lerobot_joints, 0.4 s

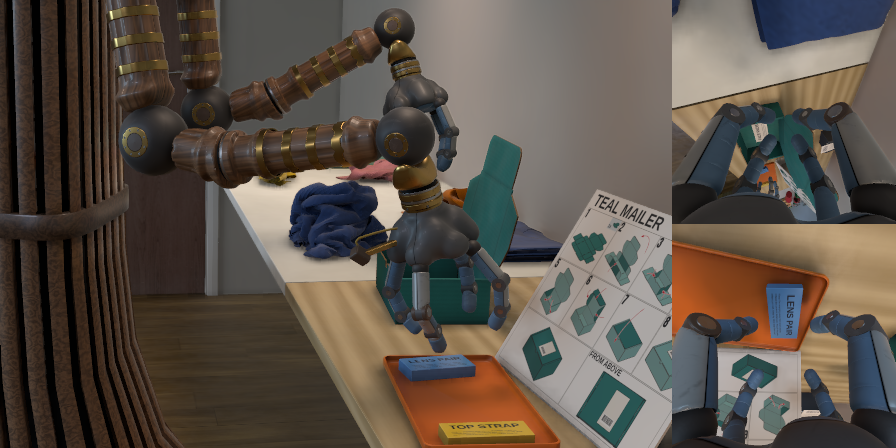R joints 43 7 -25 95 15 -87 -86, 633 -387 883, 28 12 -95, 33 92 22, 104, tips 0 -62 179, 62 0 179, 0 61 179, -62 0 179. L joints 18 -1 -14 122 13 -103 -124, 581 211 1022, 32 -19 -93, 57 82 2, 40, tips 0 30 179, 30 0 178, 0 -30 178, -29 0 179. Torso joints 576. Base. Camera 615 -1854 1323, -10 97 -20, 99 11 3
{"right_j1.pos": 43.4, "right_j2.pos": 6.9, "right_j3.pos": -24.9, "right_j4.pos": 95.1, "right_j5.pos": 14.8, "right_j6.pos": -87.5, "right_j7.pos": -86.2, "right_grip.pos": 53, "right_thumb_x.pos": 0.0, "right_thumb_y.pos": -62.1, "right_thumb_z.pos": 178.9, "right_index_x.pos": 62.0, "right_index_y.pos": 0.3, "right_index_z.pos": 178.9, "right_middle_x.pos": -0.2, "right_middle_y.pos": 61.5, "right_middle_z.pos": 178.9, "right_ring_x.pos": -62.0, "right_ring_y.pos": 0.4, "right_ring_z.pos": 178.9, "left_j1.pos": 17.8, "left_j2.pos": -0.9, "left_j3.pos": -14.0, "left_j4.pos": 122.3, "left_j5.pos": 12.6, "left_j6.pos": -102.9, "left_j7.pos": -124.1, "left_grip.pos": 21, "left_thumb_x.pos": 0.0, "left_thumb_y.pos": 30.0, "left_thumb_z.pos": 178.7, "left_index_x.pos": 30.2, "left_index_y.pos": -0.1, "left_index_z.pos": 178.4, "left_middle_x.pos": -0.2, "left_middle_y.pos": -30.0, "left_middle_z.pos": 178.4, "left_ring_x.pos": -29.4, "left_ring_y.pos": 0.0, "left_ring_z.pos": 178.7, "t1.pos": 575.5, "forward.pos": 0.0, "left.pos": 0.0, "turn_left.pos": 0.0}

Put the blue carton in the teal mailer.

{"right_j1.pos": 43.4, "right_j2.pos": 6.8, "right_j3.pos": -24.8, "right_j4.pos": 94.5, "right_j5.pos": 14.8, "right_j6.pos": -86.9, "right_j7.pos": -86.3, "right_grip.pos": 52, "right_thumb_x.pos": 0.0, "right_thumb_y.pos": -59.2, "right_thumb_z.pos": 179.0, "right_index_x.pos": 59.0, "right_index_y.pos": 0.2, "right_index_z.pos": 178.9, "right_middle_x.pos": -0.2, "right_middle_y.pos": 58.7, "right_middle_z.pos": 178.9, "right_ring_x.pos": -59.0, "right_ring_y.pos": 0.4, "right_ring_z.pos": 178.9, "left_j1.pos": 17.8, "left_j2.pos": -0.8, "left_j3.pos": -14.0, "left_j4.pos": 122.3, "left_j5.pos": 12.6, "left_j6.pos": -102.9, "left_j7.pos": -124.0, "left_grip.pos": 21, "left_thumb_x.pos": 0.0, "left_thumb_y.pos": 30.5, "left_thumb_z.pos": 178.7, "left_index_x.pos": 30.1, "left_index_y.pos": 0.0, "left_index_z.pos": 178.4, "left_middle_x.pos": -0.3, "left_middle_y.pos": -30.5, "left_middle_z.pos": 178.7, "left_ring_x.pos": -30.0, "left_ring_y.pos": 0.3, "left_ring_z.pos": 178.2, "t1.pos": 575.4, "forward.pos": 0.2, "left.pos": 0.0, "turn_left.pos": 0.0}
